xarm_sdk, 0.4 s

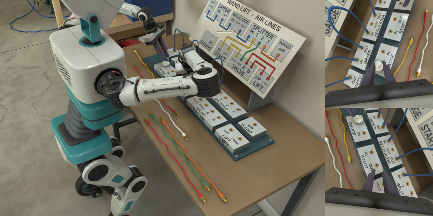R 494 -117 906, 35 24 -90, 81 -56 16, 27. L 520 159 905, 29 -29 -91, -90 -39 -16, 27. Base. Camera -276 -1005 1783, 42 62 -67, 83 -55 0
right.set_servo_cartesian([494.4, -117.3, 905.7, 169.9, -23.3, 59.2])
right.set_gripper_position(181)
left.set_servo_cartesian([520.1, 158.6, 905.2, -169.9, -21.9, -70.2])
left.set_gripper_position(179)
base.move(0.0, 0.0, 0.0)

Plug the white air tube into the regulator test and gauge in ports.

right.set_servo_cartesian([441.1, -191.5, 904.6, 170.3, -6.5, 65.3])
left.set_servo_cartesian([475.8, 176.3, 904.4, -170.2, -6.0, -76.2])
